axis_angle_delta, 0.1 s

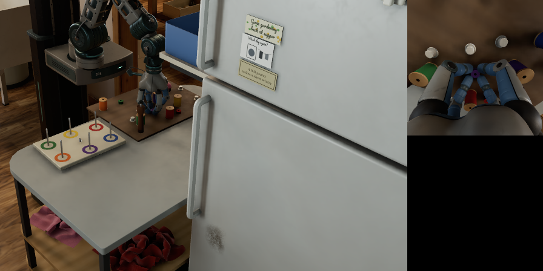R 527 -11 26, 0 0 -100, 29 96 0, 20, tips 0 -19 158, 20 0 157, 0 20 157, -20 0 157. Camera 1808 -1103 988, -57 62 -54, 70 71 7

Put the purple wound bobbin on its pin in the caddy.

position: 0.0 0.0 0.0; gripper: 0.2; thumb: 0.0 0.5 0.0; index: -0.5 0.0 0.0; middle: 0.0 -0.5 0.0; ring: 0.5 0.0 0.0
